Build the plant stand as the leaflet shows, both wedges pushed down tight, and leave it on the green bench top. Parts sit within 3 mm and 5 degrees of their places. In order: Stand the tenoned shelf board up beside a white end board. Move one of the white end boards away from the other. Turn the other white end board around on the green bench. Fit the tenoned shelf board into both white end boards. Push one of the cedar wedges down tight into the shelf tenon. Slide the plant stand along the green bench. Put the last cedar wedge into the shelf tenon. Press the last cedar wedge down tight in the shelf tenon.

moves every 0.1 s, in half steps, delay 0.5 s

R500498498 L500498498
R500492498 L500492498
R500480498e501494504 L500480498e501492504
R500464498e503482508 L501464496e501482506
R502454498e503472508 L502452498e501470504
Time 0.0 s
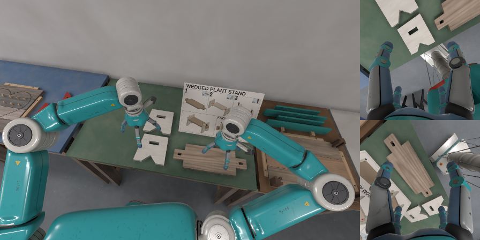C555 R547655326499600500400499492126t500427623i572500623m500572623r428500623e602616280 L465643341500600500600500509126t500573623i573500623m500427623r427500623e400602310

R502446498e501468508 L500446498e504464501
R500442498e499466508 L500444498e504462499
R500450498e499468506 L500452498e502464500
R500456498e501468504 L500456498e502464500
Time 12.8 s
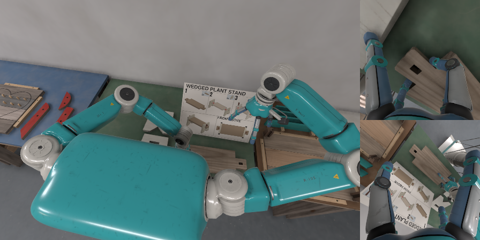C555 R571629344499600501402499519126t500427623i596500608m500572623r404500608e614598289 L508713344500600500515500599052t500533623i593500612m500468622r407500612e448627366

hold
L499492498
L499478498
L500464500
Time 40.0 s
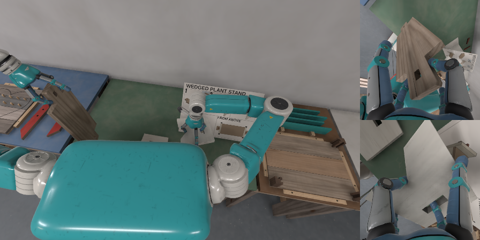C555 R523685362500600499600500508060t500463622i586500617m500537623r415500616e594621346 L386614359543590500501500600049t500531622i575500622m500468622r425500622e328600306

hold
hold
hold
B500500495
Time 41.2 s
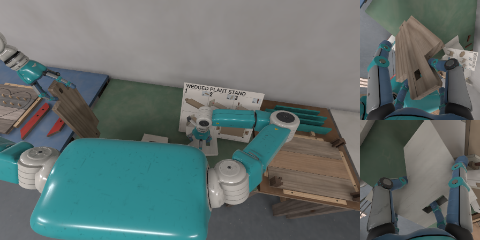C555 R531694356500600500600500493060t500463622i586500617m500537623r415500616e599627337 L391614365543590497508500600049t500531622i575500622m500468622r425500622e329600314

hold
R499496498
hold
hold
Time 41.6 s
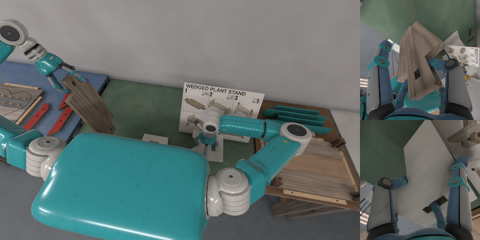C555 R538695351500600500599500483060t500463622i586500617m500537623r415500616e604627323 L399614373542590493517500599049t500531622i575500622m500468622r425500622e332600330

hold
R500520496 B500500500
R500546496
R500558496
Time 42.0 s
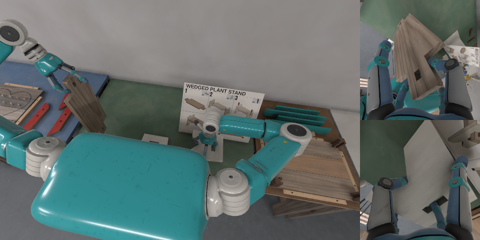C555 R537694351500600500599500483060t500463622i586500617m500537623r415500616e604627323 L399614373542591493517500599049t500531622i575500622m500468622r425500622e332600330

R499552498
R498530496502498499500
hold
hold
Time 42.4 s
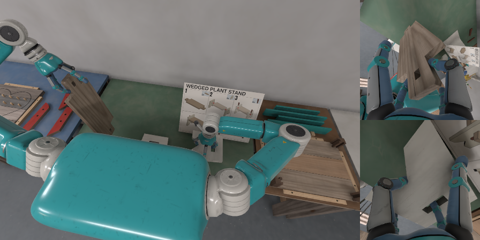C555 R537698350500600500599500483060t500463622i586500617m500537623r415500616e603628323 L399614372542591493517500599049t500531622i575500622m500468622r425500622e332600330

hold
R502514499
R500532500
R499534498
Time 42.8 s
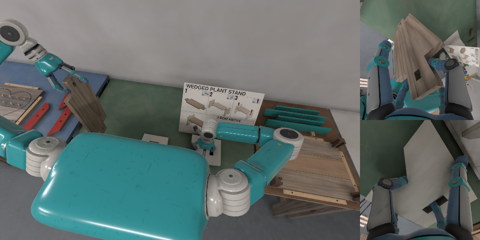C555 R537707350500600500599500484060t500463622i586500617m500537623r415500616e602635323 L399614373542591493517500599049t500531622i575500622m500468622r425500622e332600330

R499522498t500520494i501500500m500470489r504500502
R501510497t500507499m500489498r501500501
Rt500499500m500501500r499500500
Rt500498500i499500501m500502500r500500501
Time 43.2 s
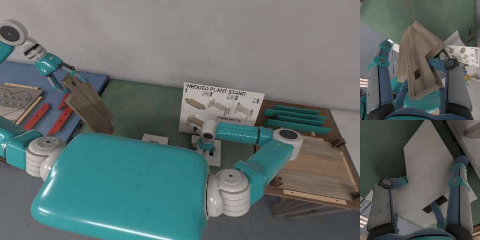C555 R537710350500600500599500484060t500463622i586500617m500537623r415500616e602635323 L399614372542591493517500599049t500531622i575500622m500468622r425500622e332600330

Rt500497500i497500502m500503500r501500500
Rt500497500m500503500r501500500
Rt500496500i502500498m500505500r498500498
Ri505500496m500506500r495500496
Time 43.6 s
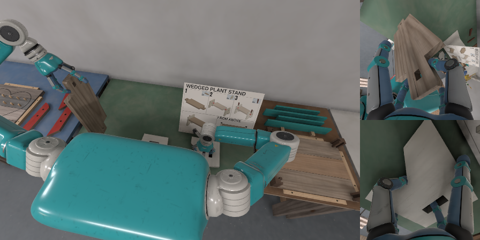C555 R537714350500600501599500484062t500462623i587500616m500538623r414500616e601639323 L399614372542591493517500599049t500531622i575500622m500468622r425500622e332600330

Ri512500490m500506500r488500490
Ri509500492m500507500r490500492
R502494499r494500494
R500472500i503500497m500505501r498500498
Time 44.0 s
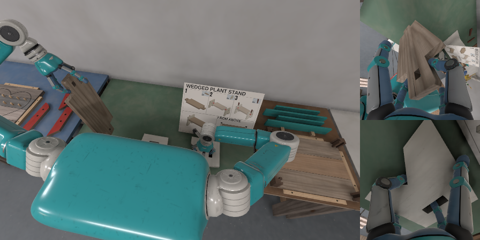C555 R537714350500600500599500484067t500459623i587500616m500540623r413500616e601639323 L399614372542591493517500599049t500531622i575500622m500468622r425500622e332600330

R497448499501502502500t500498500i503500497m500505500
R486438497500510500500m500501500
R475446498500518500500m500499500
R458468499500526500500m500498500
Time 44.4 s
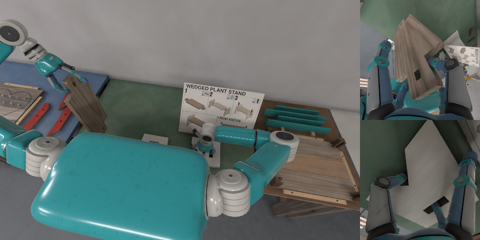C555 R537714350501600500599500484074t500456623i594500610m500544623r405500609e601639323 L399614372542591493517500599049t500531622i575500622m500468622r425500622e332600330

R447488499500534500500m500498500e463512540
R443496499500536500500e457520541
R443498499500536500500
R441500499500538500500
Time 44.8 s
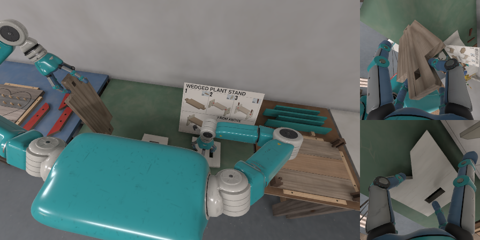C555 R535704350500600500598500479079t500455623i594500610m500548623r404500608e602635324 L399614372542591493517500599049t500531622i575500622m500468622r425500622e332600330

R443500499500538500500
R443498499502538499500
R443498499502538499500
R441498499500538500500
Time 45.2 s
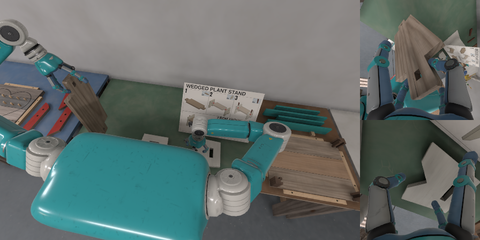C555 R522702350500600500588500452078t500455623i594500610m500546623r404500608e593638333 L399614373542591493517500599049t500531622i575500622m500468622r425500622e332600330

R441498499501538502500
R443498499503536501500
R443500499502536499500
R441498499500538500500
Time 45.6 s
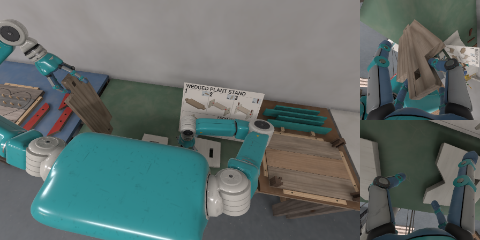C555 R512702350501600500573500432078t500455623i594500610m500546623r404500608e585643338 L399614373542591493517500599049t500531622i575500622m500468622r425500622e332600330

R443498499500538500500
R442498497500538500500
R443498499500536500500
R441498499503536501500
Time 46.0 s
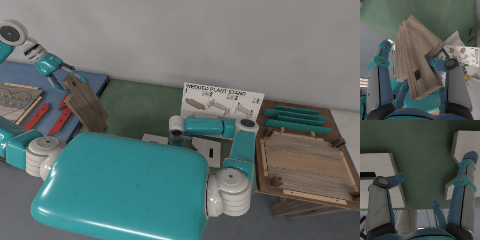C555 R497703350500600500549500413078t500455623i594500610m500546623r404500608e570649344 L399614372542591493517500599049t500531622i575500622m500468622r425500622e332600330

R441498499503538501500
R443498499500538500500
R445500498500536500500
R452498499501530502500
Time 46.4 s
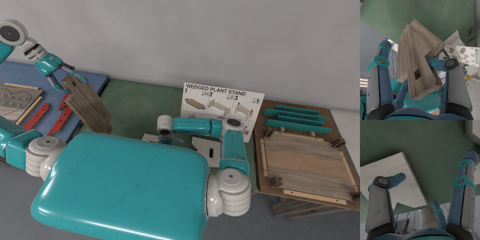C555 R485703350500600499523499403078t500455623i594500610m500546623r404500608e557653347 L399614372542591493517500599049t500531622i575500622m500468622r425500622e332600330

R464498498501524502500
R480498498500514500500
R490498498502506499500
hold
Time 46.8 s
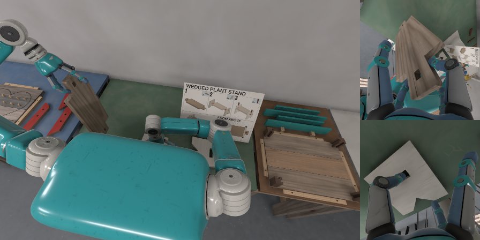C555 R474703350501600499498499400078t500455623i594500610m500546623r404500608e547655347 L399614373542591493517500599049t500531622i575500622m500468622r425500622e332600330

R499498498
hold
hold
R496516495
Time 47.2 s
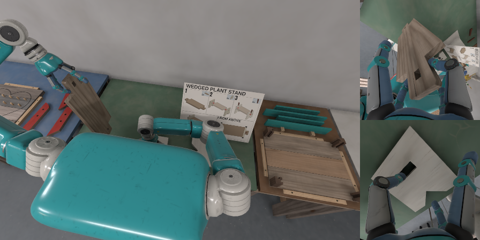C555 R467703350500600500482500402078t500455623i594500610m500546623r404500608e539657347 L399614372542591493517500599049t500531622i575500622m500468622r425500622e332600330

R492534492
R492536492
R496532495
R499526498
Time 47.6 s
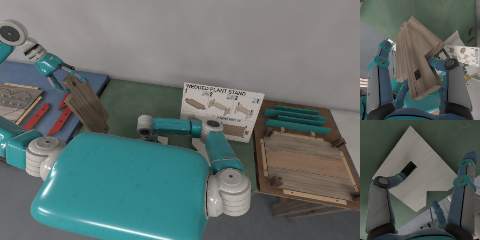C555 R467703350500600500482500402078t500455623i594500610m500546623r404500608e539657347 L399614373542591493517500599049t500531622i575500622m500468622r425500622e332600330

R501522497
R499512498
hold
hold
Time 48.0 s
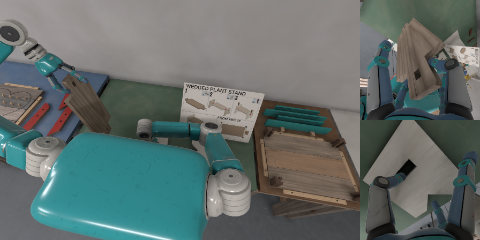C555 R465710349500600500483500402078t500455623i594500610m500546623r404500608e538660345 L399614372542591493517500599049t500531622i575500622m500468622r425500622e332600330

R501498497t500504500i502500498m500496500
Rt500512500m500488500
Rt500503500m500498500
Rt500506500i501500499m500491499r502500502
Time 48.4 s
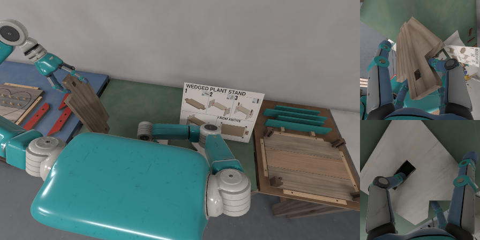C555 R465714349500600500483500402078t500454623i594500610m500546623r404500608e538661345 L399614373542591493517500599049t500531622i575500622m500468622r425500622e332600330

Rt500513497i499500501m500480495r505500504
Rt500524492i497500502m500466487r505500504
R500492500t500524492i495500504m500468487r505500504
R500472500t500529489i495500504m500463484r505500504
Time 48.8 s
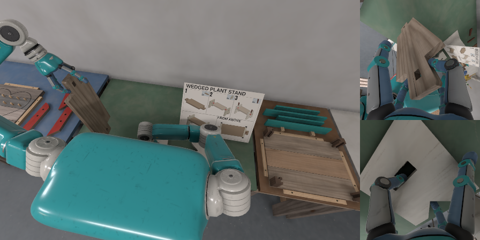C555 R465714349500600500483501402067t500460623i594500611m500540623r404500608e538661345 L399614373542591493517500599049t500531622i575500622m500468622r425500622e332600330

R500450500i494500504r505500504
R500444500500492500500i496500503r506500504
R500450504500482500500r506500504
R499472507500472500500t500527490i497500502r506500504
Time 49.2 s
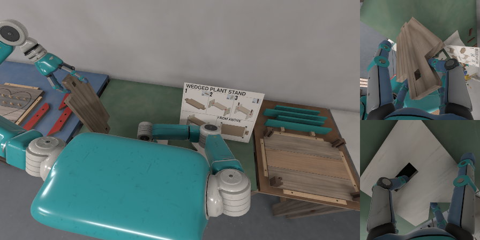C555 R465714349500600500483500402061t500462622i591500613m500536622r408500612e538661344 L399614373542591493517500599049t500531622i575500622m500468622r425500622e332600330

R500490509500466500500i498500501
R501500508500462500500
R501500508500462500500i497500502m500463483
R500500509500462500500i495500503r504500503
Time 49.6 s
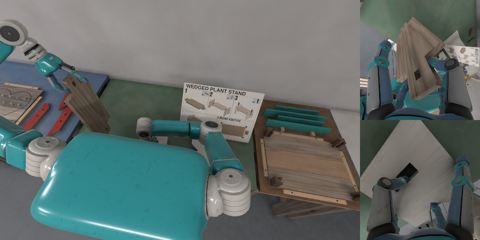C555 R465704350500600500489500401060t500463622i587500616m500537623r413500616e538656347 L399614373542591493517500599049t500531622i575500622m500468622r425500622e332600330

R500498509500462500500
R500498509500464500500i496500502r503500502
R500500509500464500500
R500500509500464500500i494500503r502500501
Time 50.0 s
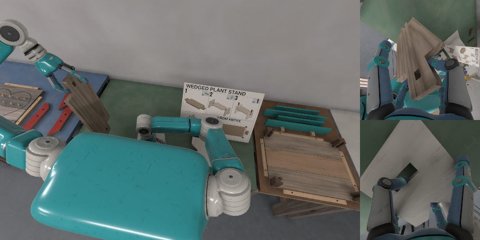C555 R465704352500600500516500401060t500463622i586500616m500537623r414500616e538653349 L399614373542591493517500599049t500531622i575500622m500468622r425500622e332600330

R500500509500464500500
R500500511500462500500
R502500510500462500500
R501498508500464500500
